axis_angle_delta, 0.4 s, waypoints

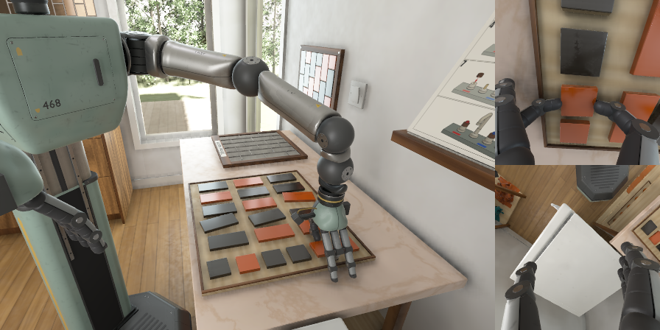R 469 -291 290, 0 0 -100, 0 100 0, 126, tips 0 -75 145, 23 74 147, 0 74 147, -23 74 147. L 673 219 14, 0 0 -100, -70 71 0, 44, tips 0 32 129, 23 -95 136, 0 -29 131, -23 -96 135. Base. Camera 782 -355 520, -45 78 -44, 87 50 0

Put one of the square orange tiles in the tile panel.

right position: 0.0 0.0 0.0; rotation: -0.57 -0.82 -0.02 0.1
left position: 0.0 0.1 1.2; gripper: 2.9; thumb: 0.0 -0.3 -0.1; index: 0.0 0.1 0.1; middle: 0.0 0.5 -0.2; ring: 0.0 -0.1 -0.2
base: 0.0 0.0 0.0
